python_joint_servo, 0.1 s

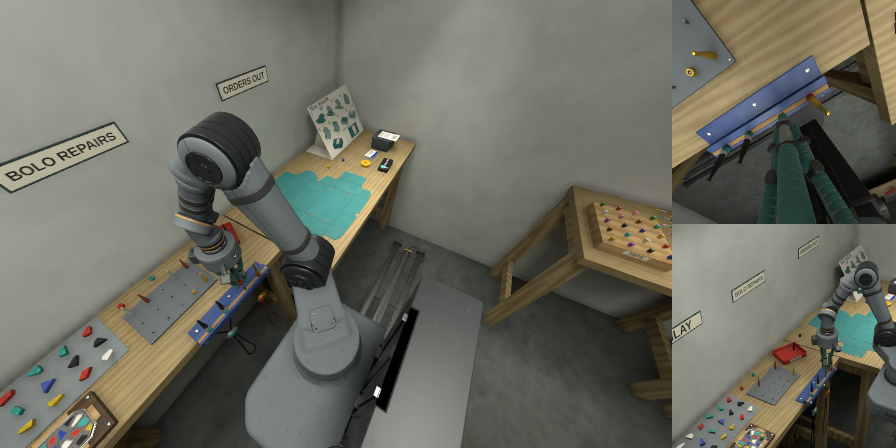R joints 43 -60 15 135 -9 34 -3, 419 -38 930, 0 0 -100, 18 -98 0, 16. Torso joints 767. Base. Camera -22 102 1598, 33 -57 -75, -86 -50 0
arm.servo_j([0.757, -1.039, 0.270, 2.362, -0.158, 0.589, -0.044])
arm.gripper.move(0.016)
torso.move(0.767)
base.move(0.000, 0.000, 0.000)

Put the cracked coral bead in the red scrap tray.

arm.servo_j([0.742, -0.965, 0.274, 2.234, -0.202, 0.741, -0.141])
arm.gripper.move(0.012)
